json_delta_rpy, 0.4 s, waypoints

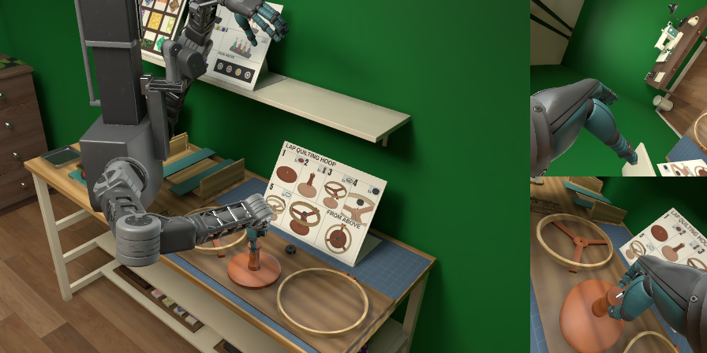R 424 -187 120, 0 -1 -100, 3 100 -1, 22, tips 15 22 124, 16 73 125, 7 45 63, -11 43 56. L 436 -115 733, 56 3 -83, -58 73 -36, 96, tips 15 12 123, 21 -106 124, 4 -106 125, -13 -107 122. Base. Camera 520 -1417 1098, -5 86 -51, 100 7 3

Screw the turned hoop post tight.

{"right": {"position": {"x": 0.2, "y": 0.1, "z": -1.9}, "rotation": {"roll": 0.3, "pitch": -0.4, "yaw": -34.7}, "grip": 0.07, "thumb": {"thumb_x": 2.2, "thumb_y": 19.2, "thumb_z": -5.0}, "index": {"index_x": 1.7, "index_y": -18.0, "index_z": -4.1}, "middle": {"middle_x": 0.0, "middle_y": 0.1, "middle_z": 0.0}, "ring": {"ring_x": 0.5, "ring_y": -0.4, "ring_z": 0.3}}, "left": {"position": {"x": -0.2, "y": 0.0, "z": 0.3}, "rotation": {"roll": 0.1, "pitch": 0.0, "yaw": 0.0}}, "base": {"forward": -0.1, "left": -0.1, "turn_left": 0.0}}
